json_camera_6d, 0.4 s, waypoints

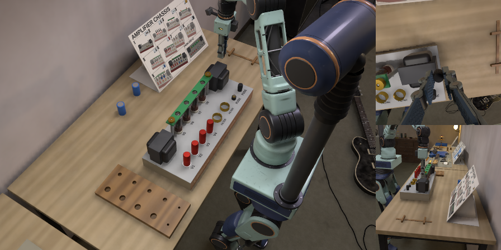R 149 -319 1528, 0 62 79, 42 -72 56, 21. Base. Camera 2040, 0 -62 -79
{"arm": {"position": [0.149, -0.319, 1.528], "rotation": [-0.907, -0.330, 0.260, 0.420, -0.716, 0.558], "gripper": 0.021}, "base": [0.000, 0.000, 0.000]}

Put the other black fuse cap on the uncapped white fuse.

{"arm": {"position": [0.181, -0.288, 1.506], "rotation": [-0.965, 0.206, -0.161, -0.261, -0.761, 0.594], "gripper": 0.010}, "base": [0.000, 0.000, 0.000]}
